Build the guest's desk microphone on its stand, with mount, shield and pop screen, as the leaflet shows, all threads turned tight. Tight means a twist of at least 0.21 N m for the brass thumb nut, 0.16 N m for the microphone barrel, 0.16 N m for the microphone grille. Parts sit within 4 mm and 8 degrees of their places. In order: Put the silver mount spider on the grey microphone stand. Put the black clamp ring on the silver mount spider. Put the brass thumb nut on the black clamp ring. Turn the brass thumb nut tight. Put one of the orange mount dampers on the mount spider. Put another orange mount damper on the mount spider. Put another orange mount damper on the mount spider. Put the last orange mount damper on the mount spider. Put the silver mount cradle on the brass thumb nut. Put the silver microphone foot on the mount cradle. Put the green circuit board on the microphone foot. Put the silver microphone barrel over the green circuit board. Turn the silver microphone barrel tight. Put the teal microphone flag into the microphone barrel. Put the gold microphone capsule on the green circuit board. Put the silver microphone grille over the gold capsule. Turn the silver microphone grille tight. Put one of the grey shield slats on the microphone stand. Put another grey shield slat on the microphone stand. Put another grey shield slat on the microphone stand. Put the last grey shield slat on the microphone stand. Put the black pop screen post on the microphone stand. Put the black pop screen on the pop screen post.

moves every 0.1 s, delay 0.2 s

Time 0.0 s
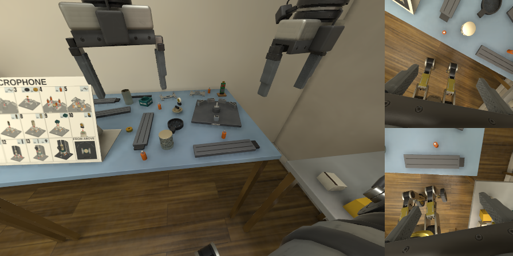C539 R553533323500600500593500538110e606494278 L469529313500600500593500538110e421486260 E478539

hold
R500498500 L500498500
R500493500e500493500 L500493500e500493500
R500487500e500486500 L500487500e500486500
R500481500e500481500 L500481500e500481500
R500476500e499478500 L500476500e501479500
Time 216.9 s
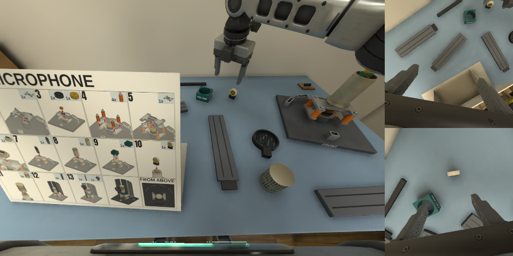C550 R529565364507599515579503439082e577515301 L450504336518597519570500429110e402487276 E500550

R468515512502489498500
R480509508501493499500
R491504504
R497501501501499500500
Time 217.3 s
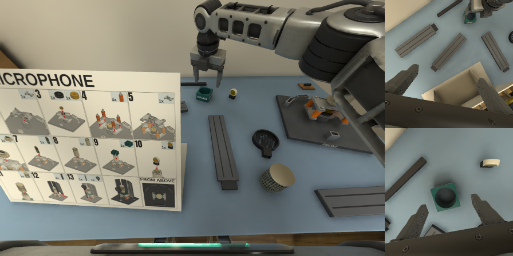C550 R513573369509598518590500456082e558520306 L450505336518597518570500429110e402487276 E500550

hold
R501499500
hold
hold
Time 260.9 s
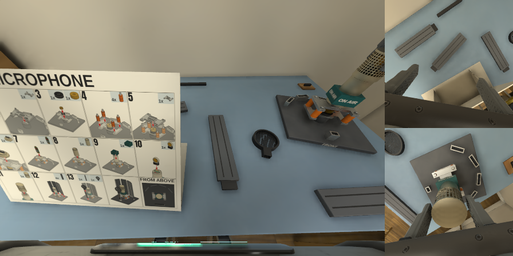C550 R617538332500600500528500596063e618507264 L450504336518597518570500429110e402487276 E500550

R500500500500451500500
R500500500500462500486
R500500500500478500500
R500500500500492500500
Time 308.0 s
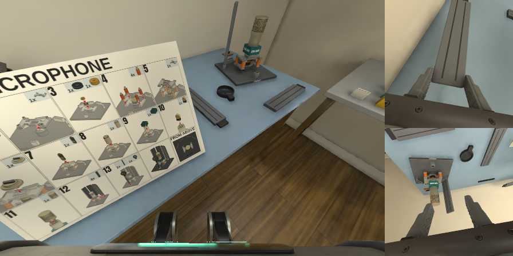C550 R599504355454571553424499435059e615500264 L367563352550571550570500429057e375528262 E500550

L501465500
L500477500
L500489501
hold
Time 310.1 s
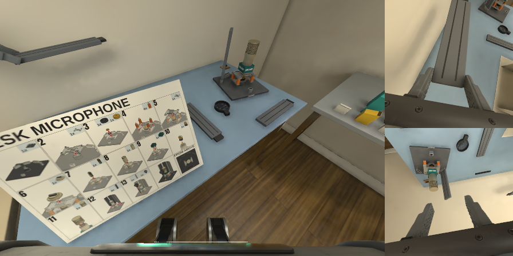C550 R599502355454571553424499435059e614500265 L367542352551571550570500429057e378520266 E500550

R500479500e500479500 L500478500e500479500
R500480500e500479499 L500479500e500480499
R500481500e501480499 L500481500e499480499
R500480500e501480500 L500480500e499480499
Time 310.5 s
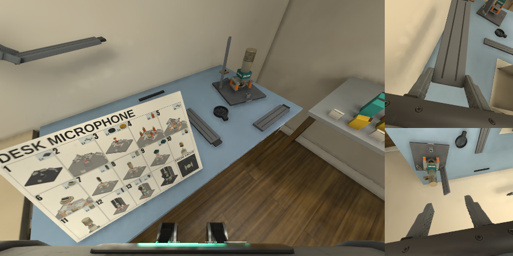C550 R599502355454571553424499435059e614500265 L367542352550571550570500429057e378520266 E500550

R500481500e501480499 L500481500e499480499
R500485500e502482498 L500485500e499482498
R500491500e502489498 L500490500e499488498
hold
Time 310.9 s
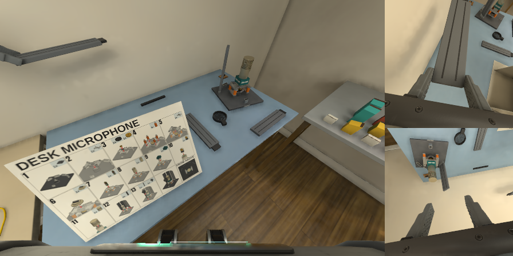C550 R599503355454571553424499435059e614500264 L367543352550571550570500429057e378520266 E500550

hold
R500499500
hold
hold
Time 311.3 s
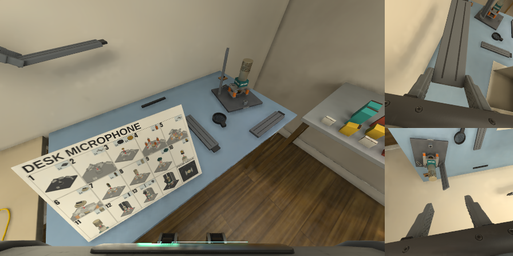C550 R599504355454571553424499436059e615500264 L367544352550571550570500429057e378520266 E500550

B499500498
B497500492
B493500481
R502500499 L501499500 B488500468
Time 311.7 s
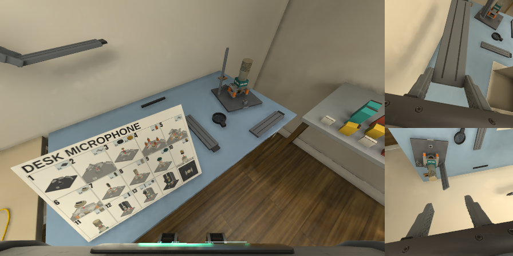C550 R599504355454571553424499435059e615500264 L367544352551571550570500429057e378520266 E500550

R502500498 L502499500 B484501456
B480501447
R501499499 L501499500 B478501439
B475501432
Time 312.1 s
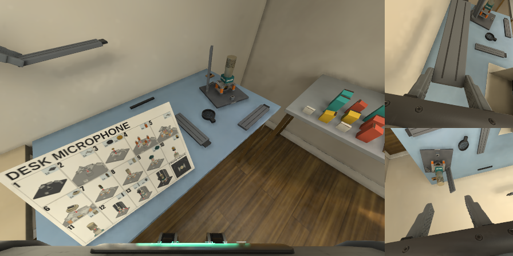C550 R599504355454571553424499435059e614500267 L368544353551571550570500429057e377520264 E500550

R501500499 B474502427
B473502424
L500500500 B473502424
B473502426
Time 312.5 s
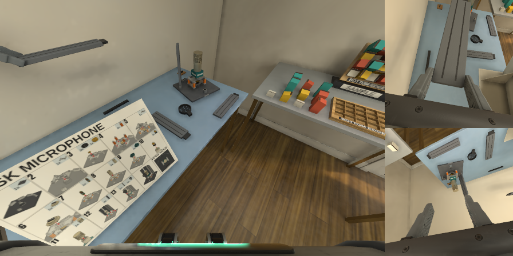C550 R600504355454571553424499435059e613500268 L368543353551571550570500429057e377520264 E500550

B474502429
B476502435
B479501442
L498500500 B482501451
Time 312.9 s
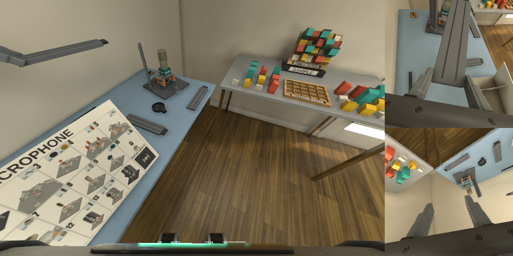C550 R600504355454571553424499435059e614500268 L368544353550571550570500429057e377520264 E500550

R499500501 B486500461
L499500499 B491500473
R498500502 B495500485
L498500500 B500500494
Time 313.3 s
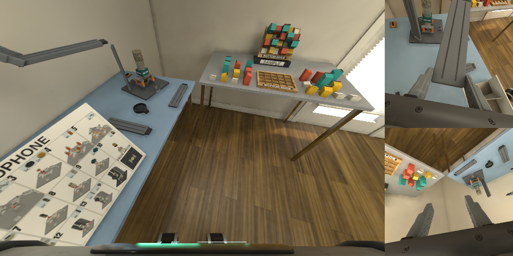C550 R600504355454571553424499435059e614500266 L368543353550571550570500429057e377520266 E500550

B509500495
B520500489
B531500482
B541499476
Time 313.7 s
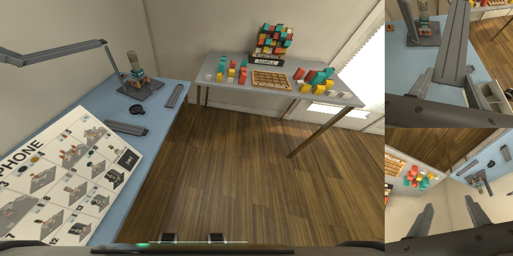C550 R599503355454571553424499435059e615500264 L367543353551570550570500429057e378520265 E500550

B549499471
L501500502 B556498467
B561498464
R501501501 B564498462
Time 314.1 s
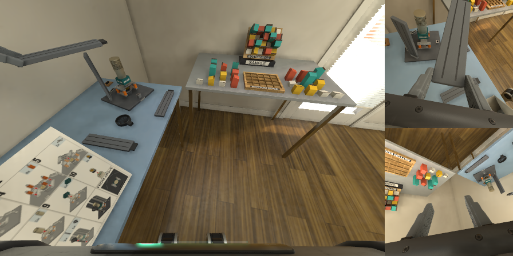C550 R599504355454571553424499436059e614500262 L367543353551570550570500429057e377520261 E500550

B566498461
B566497462
B563497463
B559498465
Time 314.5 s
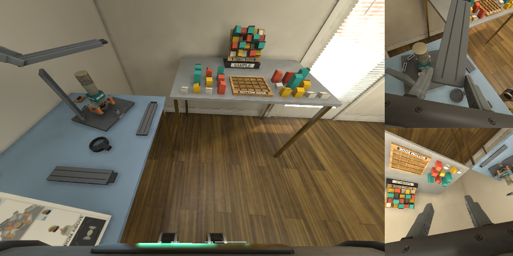C550 R599504355454571553424499436059e614500262 L368544353551571550570500429057e378520261 E500550

B553499468
B546499473
B537499478
B527499484
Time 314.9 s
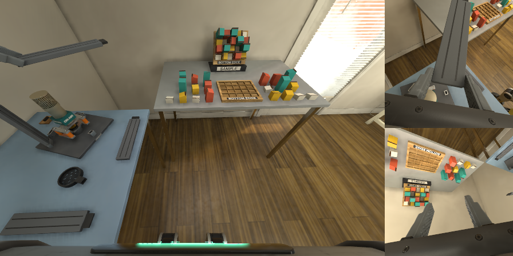C550 R599504355454571553424499435059e614500262 L368544353550571549570500429057e378520262 E500550

R499499498 L499499497 B516500490
B506500498
B503500507
B505500517
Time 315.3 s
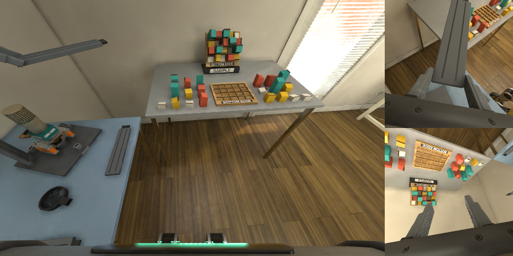C550 R599504355454571553424498435059e615500263 L367544352550571549570500429057e378520265 E500550

B510501529
R499501503 L499500501 B514501540
R498500502 B517501550
L499500499 B520501558
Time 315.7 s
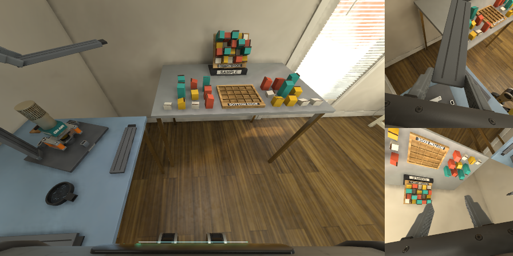C550 R599504355454571553424499435059e615500261 L367543352550571550570500429057e378520267 E500550

R499500500 B522501565
R499500501 B524501571
R499500501 L499500500 B525501575
B526502577
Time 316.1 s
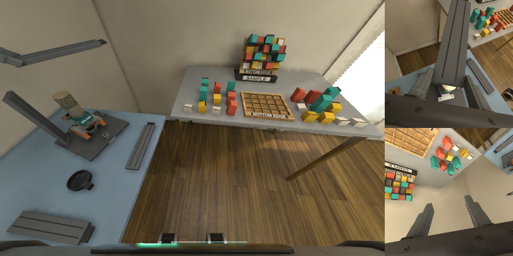C550 R599504355454571553424499435059e616500260 L367543352550571550570500429057e379520268 E500550

L500500499500499500500 B526502577
B525502576
B524502573
L500499500 B522502567
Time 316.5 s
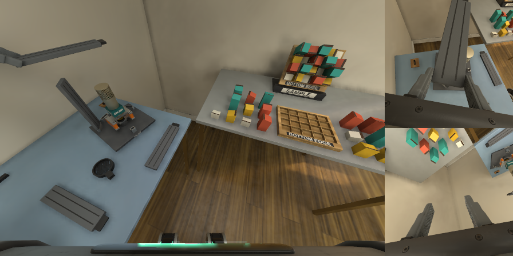C550 R599504356454571553424499435059e616500259 L367544352550571550571500429057e379520267 E500550

B520501560
B518501553
L501499500 B515500544
R501500499 B511500533
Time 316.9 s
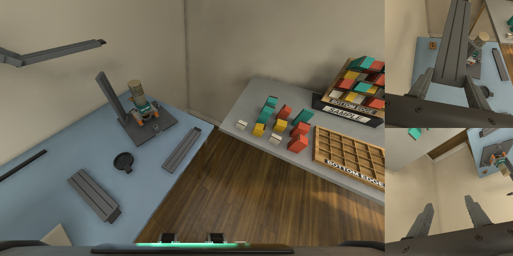C550 R599504356454572553424499435059e615500261 L367544352550571550571500429057e378520266 E500550

L502499500 B507500522
R502499498 L502499500500501500500 B503500511
R502499498
hold
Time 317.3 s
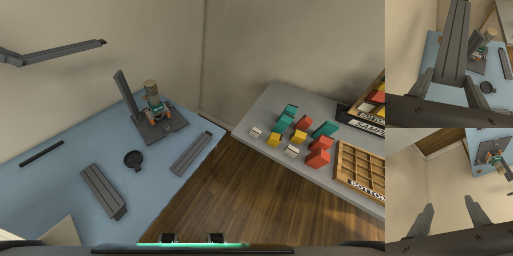C550 R599504355454572553424499435059e615500263 L367544352550571550571500429057e378520265 E500550

L501499500
hold
hold
hold
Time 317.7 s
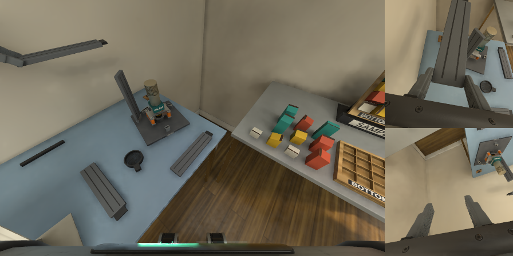C550 R599504355454571553424499435059e615500264 L367543352550571549570500429057e378520266 E500550

L507497503502501503500
L515495507505503508500
L527491512509505514500
L537487516512506519500
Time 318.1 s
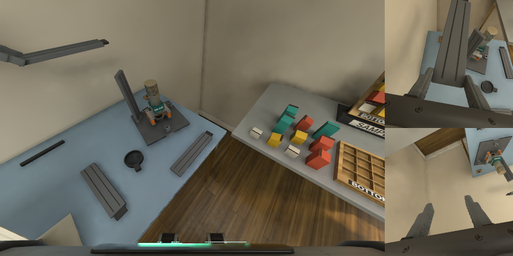C550 R599504355454571553424499435059e615500264 L369543353548572550569504428057e378520265 E500550

L543484519513508523500
L546483520513509524500
L547485521511509525500e506487509
L547489521508509527500
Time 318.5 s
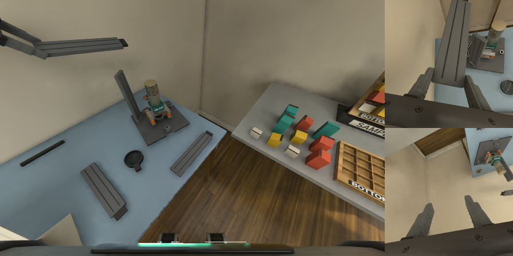C550 R599504355454571553424499435059e615500264 L385537361531575559555536425057e375519260 E500550

L547494521506509528500
L548499520503509528500
L548500520501508528500
L547500520500508529500e535477534
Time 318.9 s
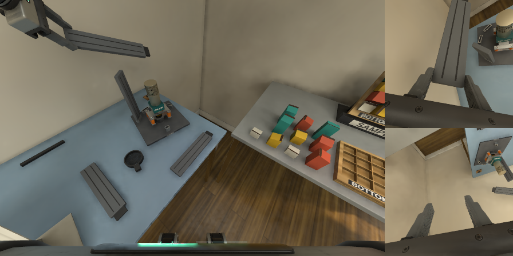C550 R599504355454571553424499435059e615500264 L406533370507576565524561425057e380513267 E500550

L547501520499509529500e542476535
L546501519498508529500
L541506517495507529500
L533513513493507530500
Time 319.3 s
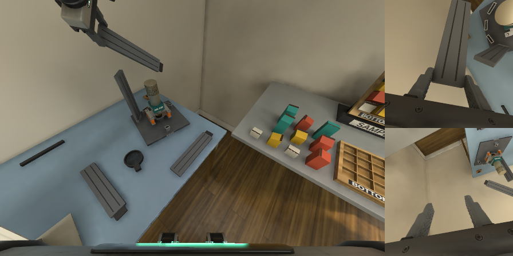C550 R599504355454571553424499436059e615500264 L427534379482574564486563423057e395504282 E500550

L523521509490507530500
L514528506488505530500
L510532504486504530500
L509532503485504529500
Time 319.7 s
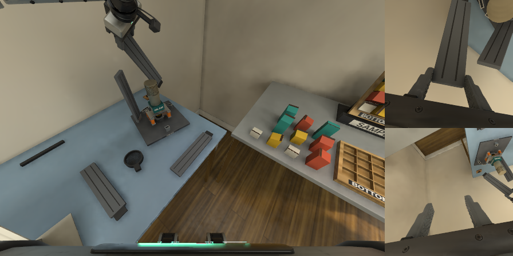C550 R599504355454571553424499436059e615500264 L440541384455568558454538420057e417501295 E500550

L508529502487503524500e541518514
L506526501490502518500e532517509
L503521500494501510500
L501518500
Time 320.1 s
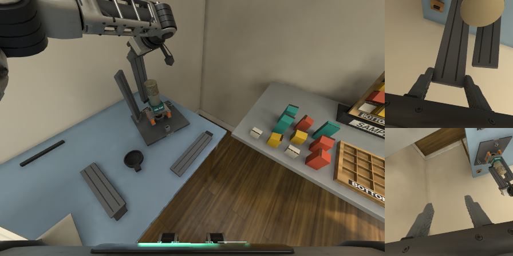C550 R599504355454571553424499436059e615500264 L443554385432556548442499418057e436508303 E500550

L500512500500500501500
L500507500
L500503500
hold
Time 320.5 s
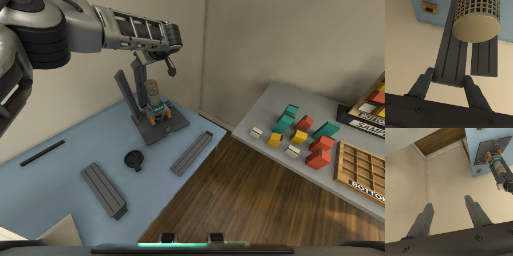C550 R599504355454571553424499435059e615500264 L444561385429553546442493419057e441513304 E500550

hold
hold
L500503500
L499505500
L499506500
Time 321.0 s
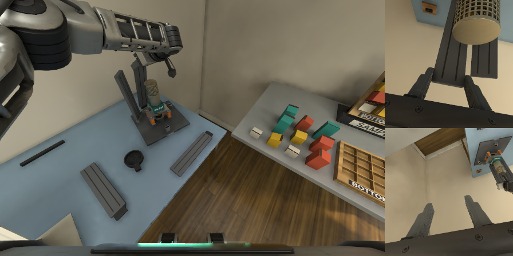C550 R599504355454571553424499435059e615500264 L444561385429553546442493419057e441514305 E500550

L500504499
L500502499
L500502500
L501502501499500500500
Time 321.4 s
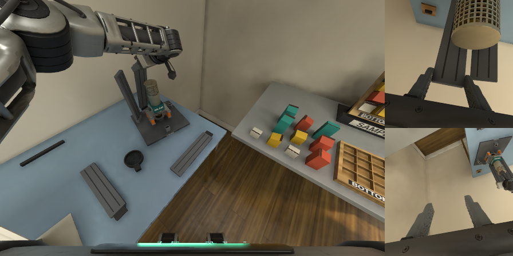C550 R599504355454571553424499435059e615500264 L443564385429553546442493419057e441515305 E500550

L503502500
L505503500
hold
L499502503498500497500
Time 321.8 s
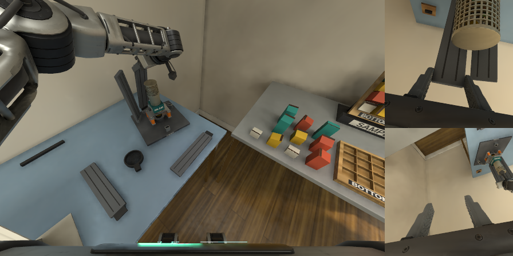C550 R599504355454571553424499435059e615500264 L444564385428552546442492419057e441515305 E500550

L494499506497500496500
L490498508496500494500
L488498509495500493500
L486498509495500492500
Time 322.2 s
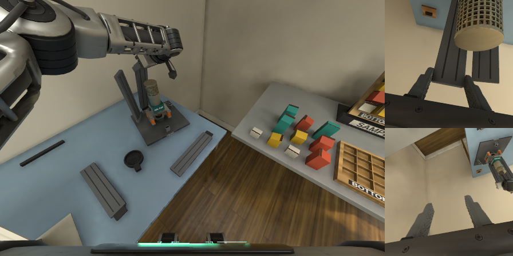C550 R599504355454571553424499435059e615500264 L444564387430555545442492419057e442516305 E500550

L485499509496501493500
L485500508496501493500
L487500507497500494500
L490500504499500495500
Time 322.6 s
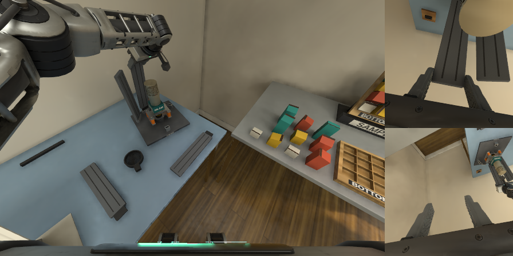C550 R599504355454571553424499435059e615500264 L437563391436565541441492420057e439517305 E500550

L492501502500500497500
hold
hold
L500500500
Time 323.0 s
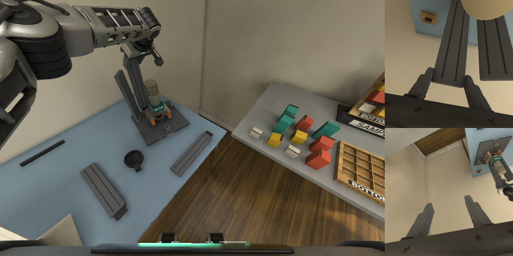C550 R599504355454571553424499435059e615500264 L433564393441571539440495420057e437518305 E500550

hold
hold
L499500499501500500500
L498501498
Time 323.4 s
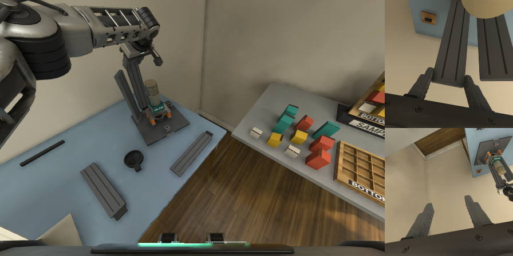C550 R599504355454571553424499435059e615500264 L432564393442571539440495420057e436518305 E500550

L497502498501500500500
L497502498501500500500
L497503498501500500500
L498504499501500500500
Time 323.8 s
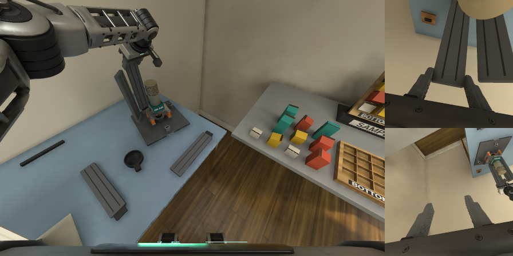C550 R599504355454571553424499435059e615500264 L432565392442571540440496420057e434517305 E500550

L498504499
L499504499
L500505500
L500505500
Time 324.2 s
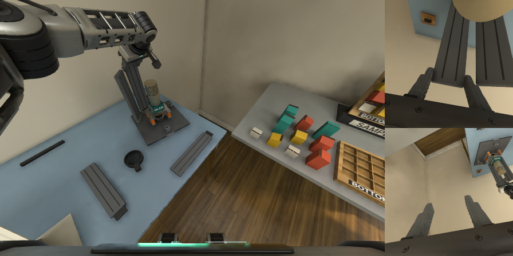C550 R599504355454571553424499435059e615500264 L431566391443571541440498420057e432517304 E500550

L500504500
L499504500
hold
hold
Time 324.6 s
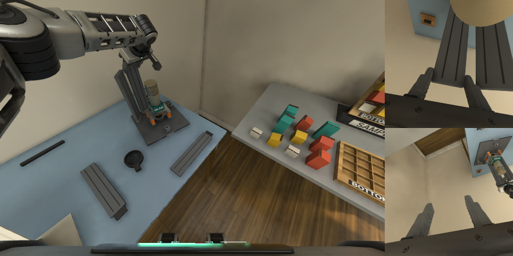C550 R599504355454571553424499435059e615500264 L431568391443571541440498420057e431518305 E500550

hold
hold
L499503500500500500510
hold
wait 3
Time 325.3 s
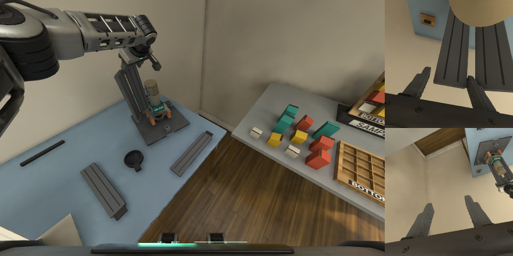C550 R599504355454571553424499435059e615500264 L431568391443572541440498420067e431518304 E500550

L501500500500500501492
hold
L500498500
L500495500e501495499
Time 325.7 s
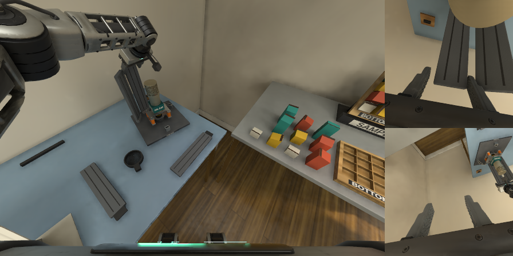C550 R599504355454571553424499435059e615500264 L431568391443571541440498420059e431518305 E500550

L500492500e501492498
L500489500
L500485500
L500482500500500499500
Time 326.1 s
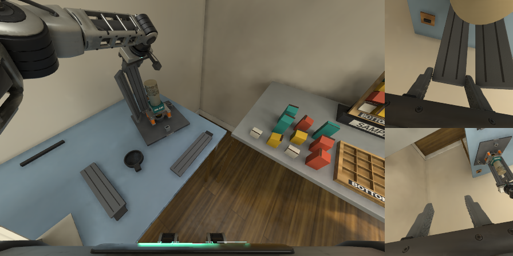C550 R599504355454571553424499435059e615500264 L431567391442571541440497420059e432517304 E500550

L502482496501499497500
L505486490503497495500
L511496478507494488500
L516505466510491482500
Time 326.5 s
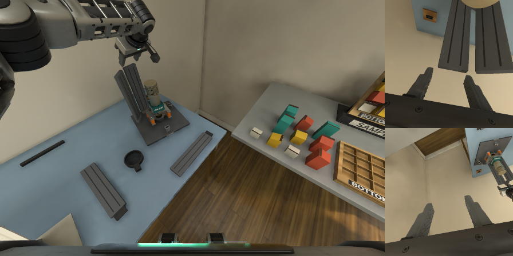C550 R599504355454571553424499435059e615500264 L431559390444572541441499420059e431513303 E500550

L520511457511488477500e458490482
L523516454510486474523e460495481
L524521453509486474500
L523524454508486474500
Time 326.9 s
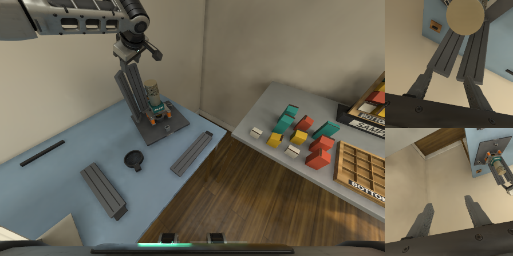C550 R599504355454571553424499435059e615500264 L438560377457578545454524414059e416507297 E500550

L522529457506486475500
L522533459505486476500
L522536460504487477500e480519490
L522535460503487477500e482519490
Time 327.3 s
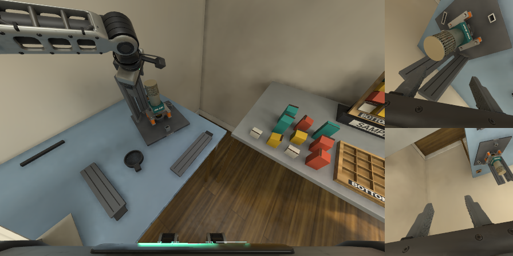C550 R599504355454571553424499435059e615500264 L448570357478585549486547413082e401511290 E500550

L521534460502487476500
L521534461502487476500
L521534461501488477500
L522534461500488477500
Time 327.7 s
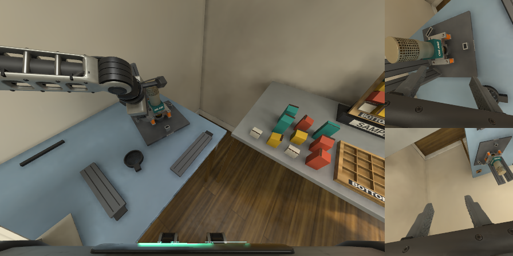C550 R599504355454571553424499435059e615500264 L457585340498586551521551416082e393520286 E500550

L522535462499488477500
L521536462498488477500
L520535462498489477500
L520534463497489478500e497539485
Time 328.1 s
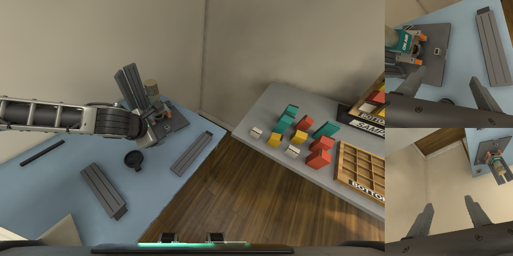C550 R599504355454571553424499435059e615500264 L467600323518582554551539423082e388535282 E500550

L520533465496490479500e500537484
L519531468497491480500e500536481
L513523475498494485500
L508514484498496490500
